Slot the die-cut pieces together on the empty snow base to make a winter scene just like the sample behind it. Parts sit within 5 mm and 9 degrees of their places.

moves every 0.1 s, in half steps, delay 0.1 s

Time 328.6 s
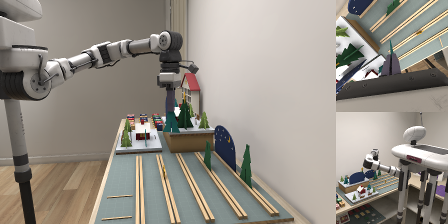C510 R501535452501600500476500403003e429482508

R433480587500464502500
R431482589500466502500
R433490585500470502500
R437500579500476500500
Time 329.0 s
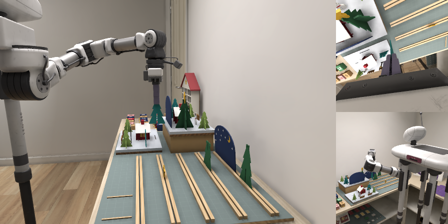C510 R489532467501600500499500400003e408480514

R451520562500486500500
R466534544
R484540522
R494536508
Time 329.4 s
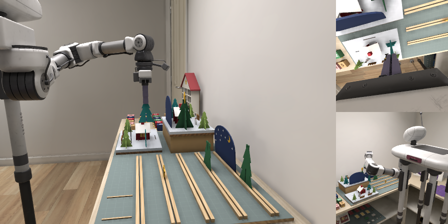C510 R477535483501600499513499401003e392483517

R498526500
R500516498
R502510500
hold
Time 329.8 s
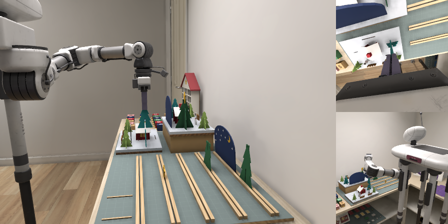C510 R476540484500600500513500401003e391485517

R500502500
hold
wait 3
R500504498
R500506498
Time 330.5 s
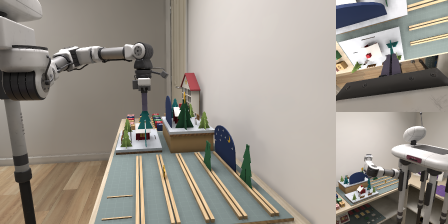C510 R476541484501600500513500401003e391486517

R500508498
R500508500
R500508500
R500508500
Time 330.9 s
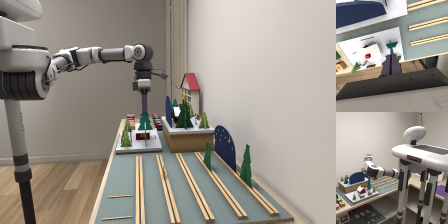C510 R476542484501600500513499401003e391486518

R500510500
R500510500
R500512500
R500512500
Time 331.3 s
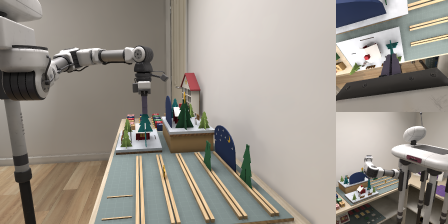C510 R476544484500600500513500401003e391487518

R500512500
R500512500
R500512500
R500512500
